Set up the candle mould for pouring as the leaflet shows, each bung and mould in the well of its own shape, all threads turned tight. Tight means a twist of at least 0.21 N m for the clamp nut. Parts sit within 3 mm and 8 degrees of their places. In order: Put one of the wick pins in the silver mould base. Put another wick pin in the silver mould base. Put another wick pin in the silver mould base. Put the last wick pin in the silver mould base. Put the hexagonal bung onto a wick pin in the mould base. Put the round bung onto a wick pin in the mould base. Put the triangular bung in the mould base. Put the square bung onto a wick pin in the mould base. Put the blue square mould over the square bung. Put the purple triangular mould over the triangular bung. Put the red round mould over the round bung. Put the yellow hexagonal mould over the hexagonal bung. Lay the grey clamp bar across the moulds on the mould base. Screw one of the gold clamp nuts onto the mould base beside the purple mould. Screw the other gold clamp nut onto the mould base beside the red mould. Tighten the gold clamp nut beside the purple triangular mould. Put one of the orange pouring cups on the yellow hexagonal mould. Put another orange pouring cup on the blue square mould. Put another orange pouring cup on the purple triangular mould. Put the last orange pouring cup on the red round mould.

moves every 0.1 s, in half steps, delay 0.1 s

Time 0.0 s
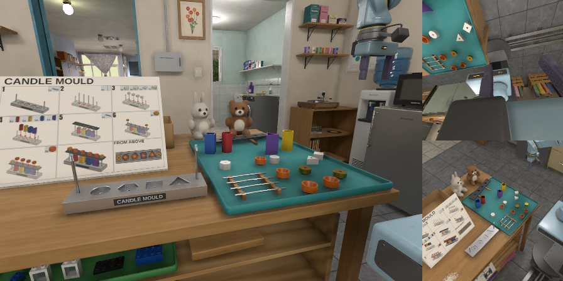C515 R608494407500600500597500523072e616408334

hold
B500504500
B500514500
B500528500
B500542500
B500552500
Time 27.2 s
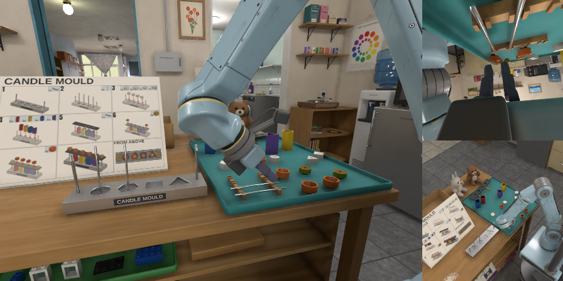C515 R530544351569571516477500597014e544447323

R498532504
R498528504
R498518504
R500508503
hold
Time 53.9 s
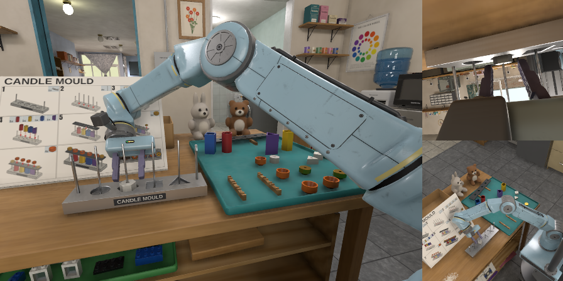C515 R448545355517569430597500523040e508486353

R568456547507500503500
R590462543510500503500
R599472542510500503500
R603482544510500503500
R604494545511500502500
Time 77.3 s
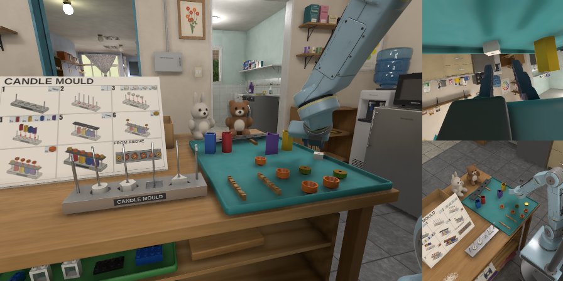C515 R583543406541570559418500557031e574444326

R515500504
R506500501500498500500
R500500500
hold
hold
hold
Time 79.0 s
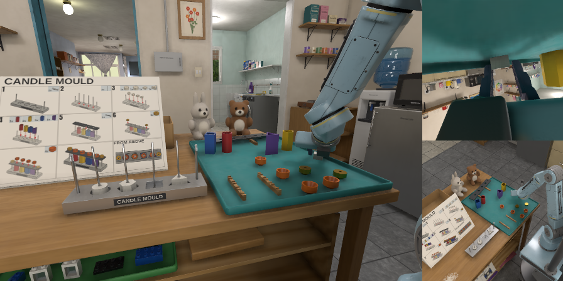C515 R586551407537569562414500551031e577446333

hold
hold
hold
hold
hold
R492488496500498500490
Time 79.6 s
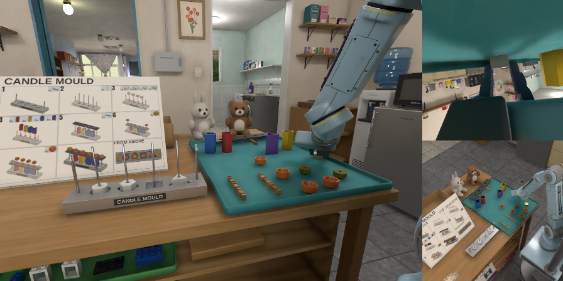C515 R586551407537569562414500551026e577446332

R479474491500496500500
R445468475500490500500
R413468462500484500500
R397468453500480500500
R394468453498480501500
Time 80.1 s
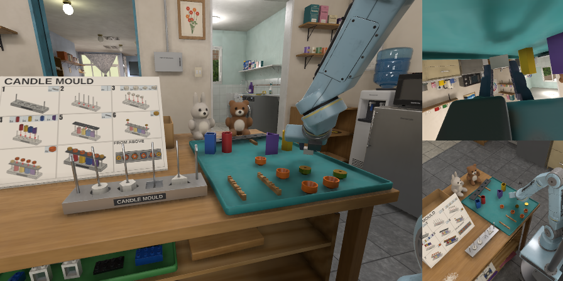C515 R572543400531569565410500543026e572443323

R393468454498480501500
R393468454500480500500
R394468453500480500500
R397470453500480500500
R392468452500478500500
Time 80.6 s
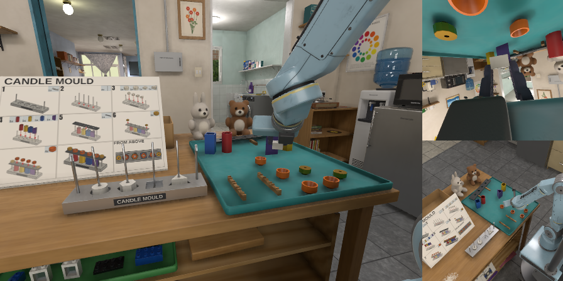C515 R544534387518569570403500525026e566439306

R393468454498478501500
R396466455498478501500
R396466455500478500500
R394468453500478500500
R392468452500478500500
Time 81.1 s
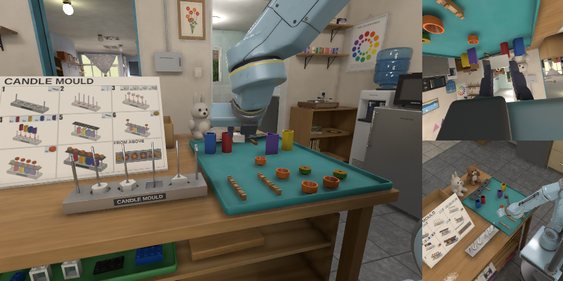C515 R515525373503569572400500504026e564439298

R396468455500478500500
R394468453500478500500
R398474455500480500500
R405482458500482500500
R413492462500486500500e468512555
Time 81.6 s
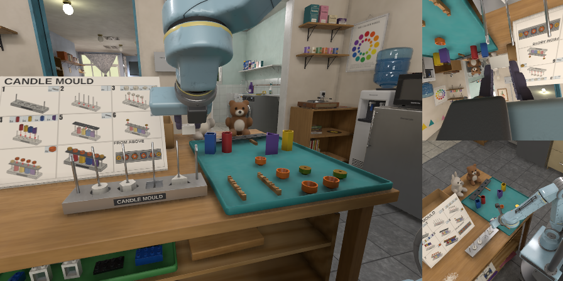C515 R486517360489569571401500485026e560439302

R423498465500488500500
R445502478
R468502483500496500500
R485502493
hold
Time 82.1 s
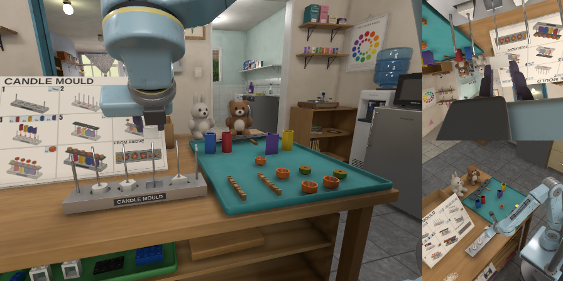C515 R471517353484570570403500477026e551442313

hold
hold
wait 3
R498506511
R496510522
R497516527501498502500
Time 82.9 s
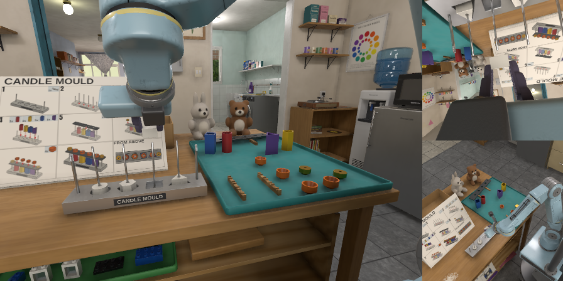C515 R471517353484569570403500477026e551443314

R498518521
R498520514
R499518506
hold
hold
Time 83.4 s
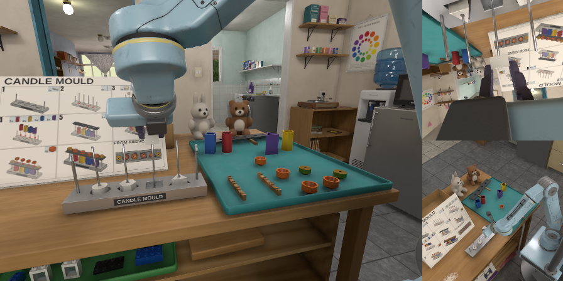C515 R470522358483569570403500476026e548444318

R500500500
hold
R500502500
R499514498
R497528500
R497542500
R497554500
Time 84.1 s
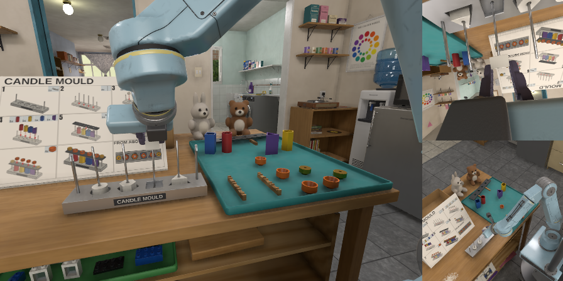C515 R470526358483569570403500476026e547445320

R497564500
R497566500
R500558500e468524538
R500550500
R500534500
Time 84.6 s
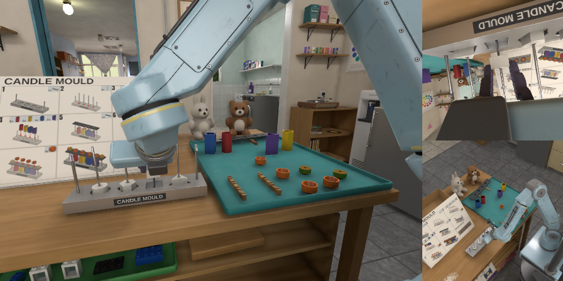C515 R469542358483569570403500476026e538451329

R500520500
R500510500
hold
hold
hold
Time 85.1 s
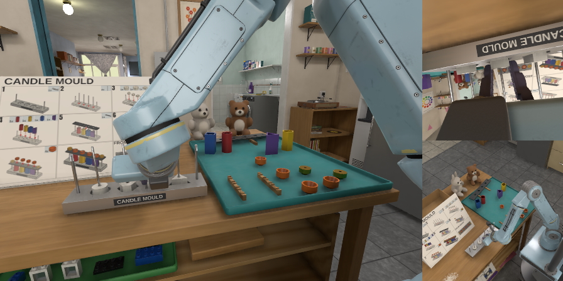C515 R469547358483569570403500476026e534453332

R501500502500500500510
R501500502500500500508
hold
hold
hold
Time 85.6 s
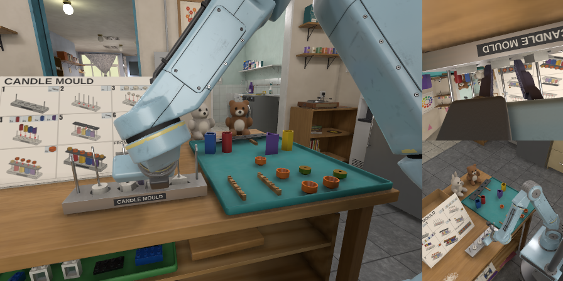C515 R470547358483569570403500476034e534453332

hold
R506488488
R510472480500502500508
R510454493494504499500
R507442517489506498500
R505436551483510497500
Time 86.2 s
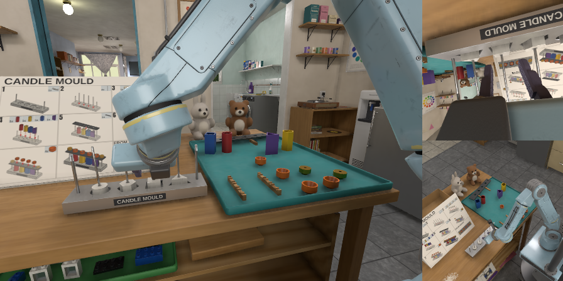C515 R471540357484571568402500478042e539450328

R502434578478512496500
R508446593472514496500e536506536
R515460595470514497500e527514552
R525478600469516498500e522522561
R533492600469516498500e518530569
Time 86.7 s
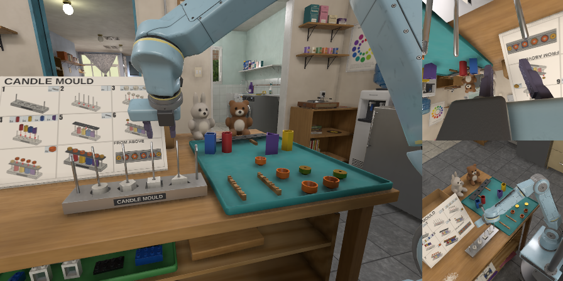C515 R474526379495585552400499490042e549449333

R539506602467518499500
R543516600466518500500
R547520602464518501500
R547520602465518503500
R548516591471516504500
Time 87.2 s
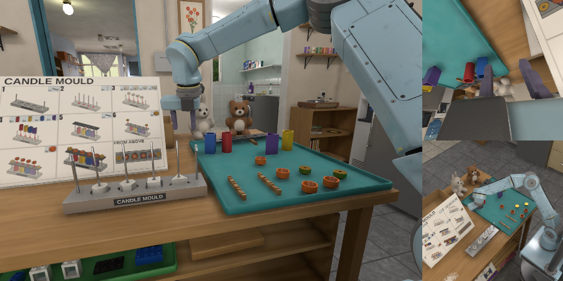C515 R485529407501598522400500508042e553460353

R555514579475514503500
R563512560480512502500
R562510542485508503500
R548504525491504501500
R532504514496504501500
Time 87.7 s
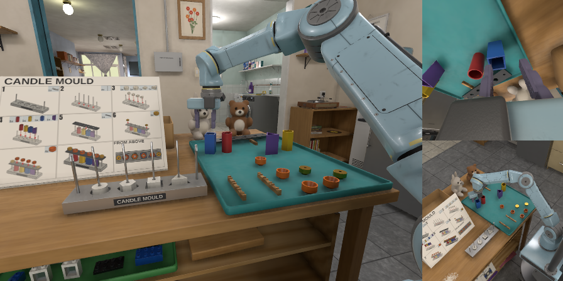C515 R500532424500600502402499519042e557471367

R515502507
R507500503500500500500
hold
hold
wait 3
R497514500
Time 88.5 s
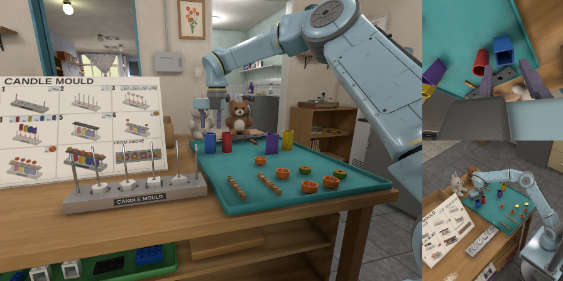C515 R503532426500600500402500520042e560471368

R496528501500502500500e504512512
R497536502e505516514
R498536501e502514513
R496530501
R496522501
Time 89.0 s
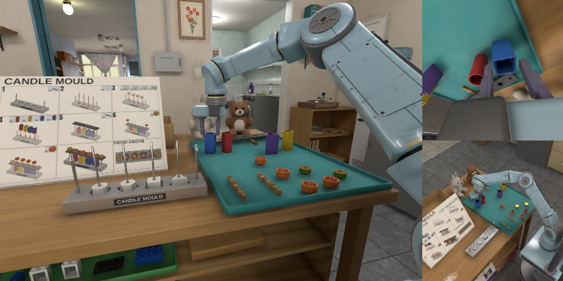C515 R502539426500600500402500521042e560474370

R499514498
hold
hold
R498498501500500500488
hold
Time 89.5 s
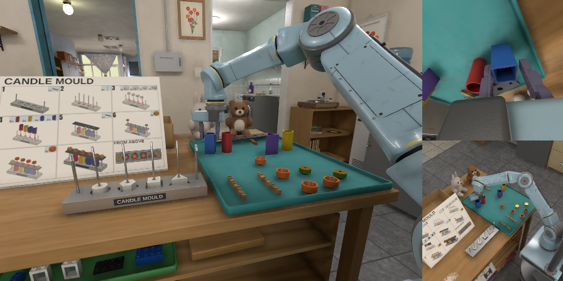C515 R502542426500600500402500521042e560475371

R500500500
hold
R500500500500500500494
hold
hold
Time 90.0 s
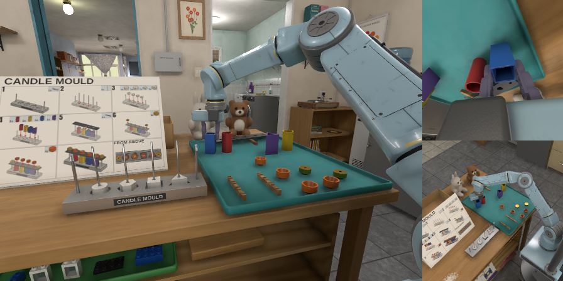C515 R502542426500600500402500521033e560475371

hold
R497486492500504500500
R490470480500508500500
R474458447500522500500
R460454418500536500500
R451452402500542500500
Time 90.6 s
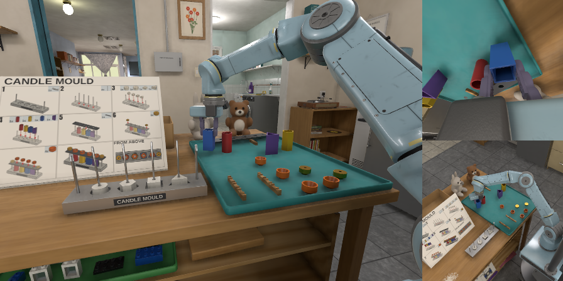C515 R499537421500600500404500529033e559471367

R450452400500544500500
R451452402499546498500
R454450402499546498500
R453450401500548500500
R451452402500546500500e482468444
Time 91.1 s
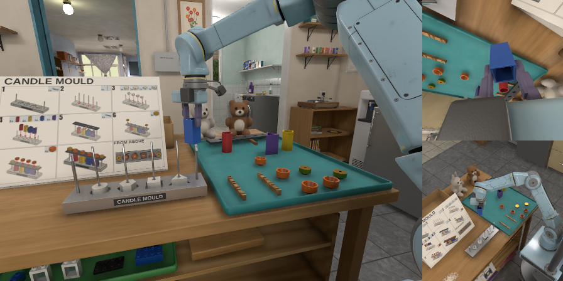C515 R487523393500600500424500565033e554457350

R451452402500546500500e481472447
R453452404500548500500
R451456402500546500500
R453468408500540500500
R462494424498532501500
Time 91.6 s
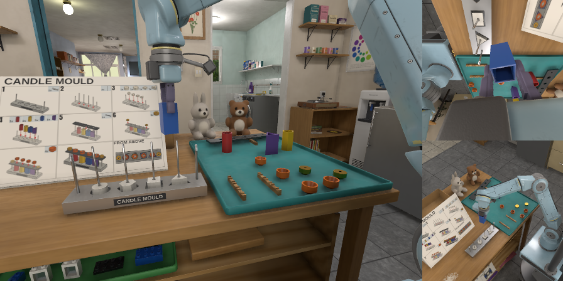C515 R474511367500600501459499591033e549450334

R471520439498522501500
R483552466500512500500
R493572483
R498582497500502500500
R500578500
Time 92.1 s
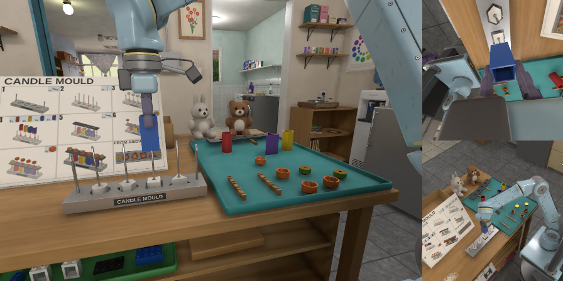C515 R467519353500600501476499597033e544449331

R500558500
R501536502
R500516500
R500504500
hold
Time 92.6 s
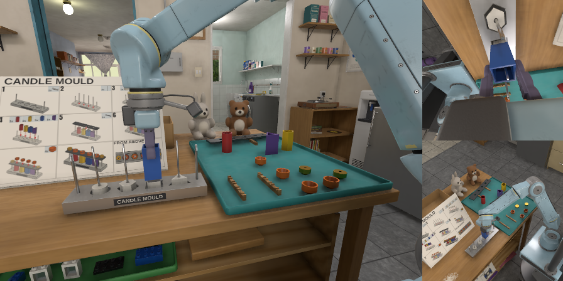C515 R467533353500600501477499597033e542452335

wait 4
R500502500
R500506503
R500508503
R500510500
R500510500
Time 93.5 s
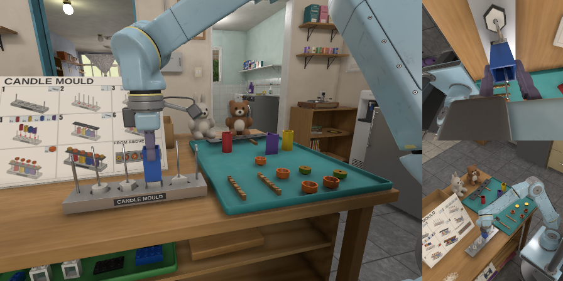C515 R467534353500600501477499597033e541452335

R500510500
R500510500
R500510500
R500510500
R500508500
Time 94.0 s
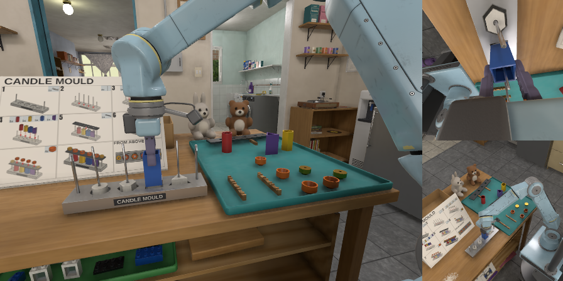C515 R467536353500600501477499597033e541453336

R500508500
R500510500
R500508500
hold
hold
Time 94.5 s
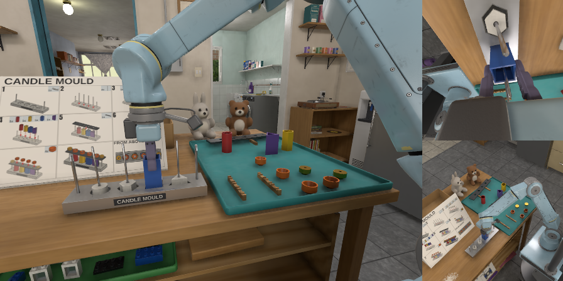C515 R467539353500600501477499597033e540453337

R500502500500500500510
R500502500500500500508
hold
hold
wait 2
R500482497
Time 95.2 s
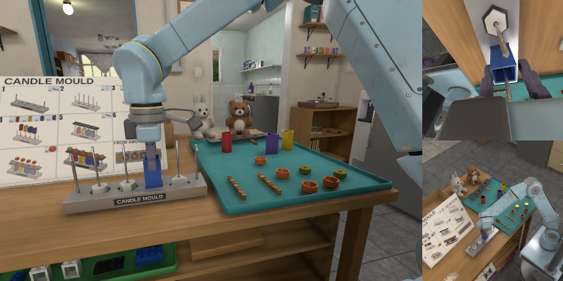C515 R467539353500600501477499597041e540453337

R501462494
R506440498
R514430509500500500507e527484483
R537438527
R558454547
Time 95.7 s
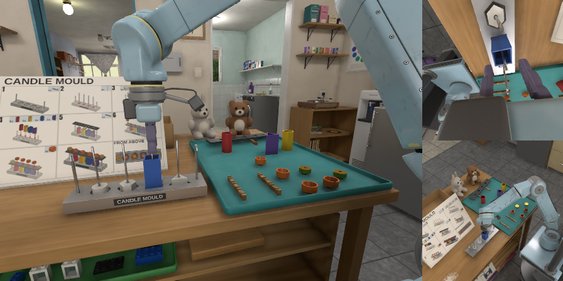C515 R469527353499600501477499597045e544450333

R578468560
R589480569
R592492572499502498500
R590500570
R592510572
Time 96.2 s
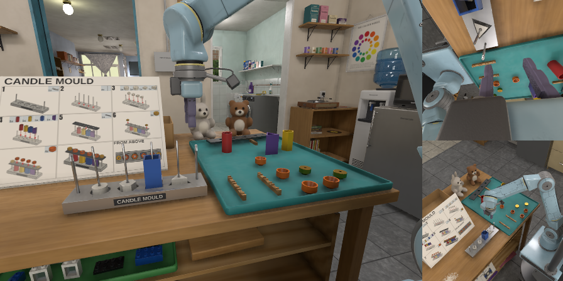C515 R490519370500600501477499597048e557446329

R593516574500500500500
R592520572
R592522572
R589522569
R584520568
